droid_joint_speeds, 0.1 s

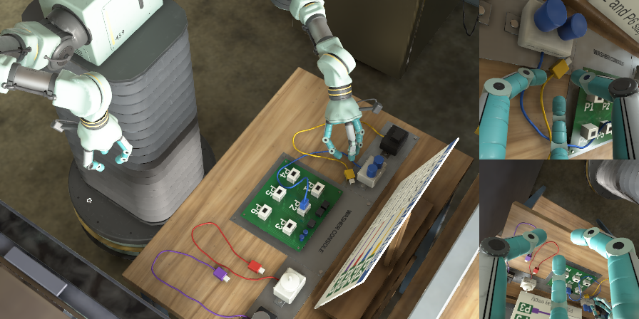R joints -7 133 14 113 -76 92 89, 364 -373 283, 0 0 -100, 0 100 0, 34, tips 0 -25 147, 21 12 147, -21 12 147. L joints 78 23 -80 61 -114 56 -20, 743 84 58, 50 -43 -75, 57 -49 66, 34, tips 0 25 147, 22 -13 147, -21 -12 146. Torso joints 368. Base. Camera 1160 -918 1701, -33 42 -84, 81 58 -2

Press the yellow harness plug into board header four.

[0.00, 0.00, 0.00, 0.00, 0.00, 0.00, 0.00, 0.76, 0.000, 0.000, 0.000, 0.000, 0.000, 0.000, 0.000, 0.000, 0.000, 0.00, 0.00, 0.00, -0.01, 0.00, 0.00, -0.01, 0.76, 0.000, 0.000, 0.000, 0.000, 0.000, 0.000, 0.000, 0.000, 0.000, 0.000, 0.000, 0.000, 0.00]
